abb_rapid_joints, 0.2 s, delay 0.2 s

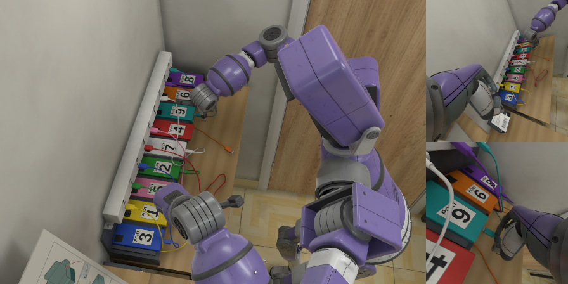R joints 90 55 -93 102 56 -100 141, 445 -327 910, -1 9 -100, -2 -100 -9, 0, tips 17 38 106, 20 53 108, 7 45 63, -10 43 56. L joints 139 74 -85 115 113 -80 2, 391 233 1265, 0 0 -100, -71 70 0, 5, tips 17 -32 106, 18 -62 108, 6 -43 74, -10 -41 66. Torso joints 490. Base. Camera 256 595 2078, 10 -57 -82, -98 -17 0
T_ROB_R: MoveAbsJ [90.0,55.2,-93.3,102.4,56.3,-100.0,141.2], vmax, fine, tool0;
T_ROB_R: g_MoveTo 0.0;
T_ROB_R: Set_thumb [17.3,37.8,106.3];
T_ROB_R: Set_index [19.9,52.8,107.9];
T_ROB_R: Set_middle [6.6,44.8,63.3];
T_ROB_R: Set_ring [-10.1,43.2,56.2];
T_ROB_L: MoveAbsJ [138.8,74.2,-85.4,115.3,112.7,-79.6,2.4], vmax, fine, tool0;
T_ROB_L: g_MoveTo 5.0;
T_ROB_L: Set_thumb [17.3,-32.4,105.9];
T_ROB_L: Set_index [17.9,-61.6,108.0];
T_ROB_L: Set_middle [6.3,-43.2,73.8];
T_ROB_L: Set_ring [-10.1,-40.5,66.3];
Set_torso [490.1];
Set_base [0.0,0.0,0.0];

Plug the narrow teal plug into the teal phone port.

T_ROB_R: MoveAbsJ [90.3,54.8,-93.1,101.8,56.6,-100.3,140.8], vmax, fine, tool0;
T_ROB_R: Set_thumb [18.5,44.8,102.3];
T_ROB_R: Set_index [20.6,46.0,103.7];
T_ROB_R: Set_middle [6.6,44.8,63.2];
T_ROB_R: Set_ring [-10.1,43.2,56.1];
T_ROB_L: MoveAbsJ [138.7,74.2,-85.4,115.3,112.6,-79.6,2.3], vmax, fine, tool0;
T_ROB_L: Set_thumb [17.8,-32.3,106.7];
T_ROB_L: Set_index [17.4,-61.4,107.5];
T_ROB_L: Set_middle [6.2,-43.3,74.1];
T_ROB_L: Set_ring [-10.1,-40.5,66.4];
Set_base [0.1,0.0,0.0];
